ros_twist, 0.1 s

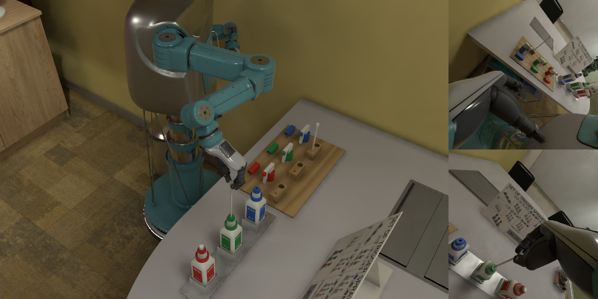R 306 -598 343, -1 0 -100, 89 -46 -1, 5, tips 16 35 124, 22 53 126, 4 57 126. L 190 133 183, -32 -92 -22, -80 14 58, 96, tips 15 12 123, 21 -106 124, 4 -106 125. Base. Camera 428 -1448 1281, -12 71 -69, 99 16 -1

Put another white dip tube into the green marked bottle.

right_twist: {linear: {x: 0.003, y: -0.004, z: -0.208}, angular: {x: 0.00, y: 0.00, z: 0.00}}
right_gripper: {position: 0.002}
right_thumb: {thumb_x: 0.000, thumb_y: 0.000, thumb_z: 0.000}
right_index: {index_x: 0.000, index_y: 0.000, index_z: 0.000}
right_middle: {middle_x: 0.000, middle_y: 0.000, middle_z: 0.000}
left_twist: {linear: {x: 0.000, y: 0.000, z: 0.000}, angular: {x: 0.00, y: 0.00, z: 0.00}}
left_gripper: {position: 0.096}
left_thumb: {thumb_x: 0.000, thumb_y: 0.000, thumb_z: 0.000}
left_index: {index_x: 0.000, index_y: 0.000, index_z: 0.000}
left_middle: {middle_x: 0.000, middle_y: 0.000, middle_z: 0.000}
cmd_vel: {linear: {x: 0.000, y: 0.000}, angular: {z: 0.00}}
